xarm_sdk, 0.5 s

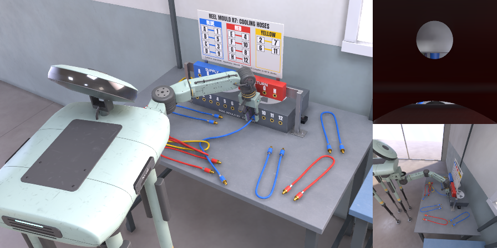R 842 -293 62, 20 -6 -98, -29 -96 0, 29. Base. Camera -675 -620 1210, 73 32 -60, 32 -94 -11
arm.set_servo_cartesian([841.6, -293.1, 61.6, 179.9, -12.1, -16.9])
arm.set_gripper_position(207)
base.move(0.0, 0.0, 0.0)

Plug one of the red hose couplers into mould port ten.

arm.set_servo_cartesian([840.0, -292.7, 72.4, 179.9, -12.2, -16.9])
arm.set_gripper_position(209)
base.move(-0.4, 0.1, 0.0)
